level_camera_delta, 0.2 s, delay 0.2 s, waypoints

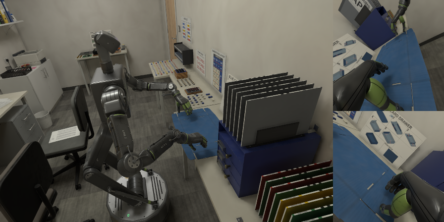R 113 790 901, 28 95 14, 87 -31 39, 38, tips 14 17 125, 21 70 125, 4 70 125, -12 70 122, -28 72 110. L 55 784 1288, 15 97 -21, -53 26 81, 96, tips 19 15 122, 21 -106 124, 4 -106 125, -13 -106 122, -28 -102 104. Base. Camera 834, -5 50 86, 99 10 0

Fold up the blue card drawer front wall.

R477500538499499502495t500506500i500500500m500500500l500500500 L531498469509509506500t497498501i500500500m500499500r500499500l500498498 B501500500
